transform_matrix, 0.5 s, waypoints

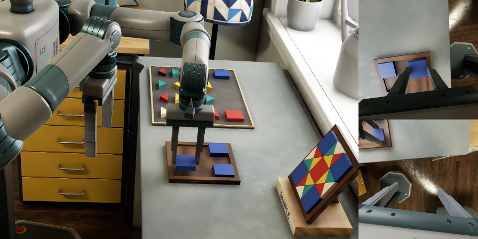R 381 -352 227, 0 0 -100, 0 -100 0, 128. L 570 -117 52, 0 0 -100, -97 -22 0, 55. Camera 706 -1547 967, -10 87 -48, 98 16 8
right matrix: 1.000 -0.001 -0.003 0.381 -0.001 -1.000 0.000 -0.352 -0.003 0.000 -1.000 0.227; gripper: 0.128
left matrix: 0.223 -0.975 0.001 0.570 -0.975 -0.223 0.000 -0.117 0.000 -0.001 -1.000 0.052; gripper: 0.055

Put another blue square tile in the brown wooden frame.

right matrix: 1.000 -0.001 -0.002 0.381 -0.001 -1.000 0.000 -0.352 -0.002 0.000 -1.000 0.227
left matrix: 0.232 -0.973 0.002 0.571 -0.973 -0.232 -0.001 -0.117 0.001 -0.001 -1.000 0.048; gripper: 0.050
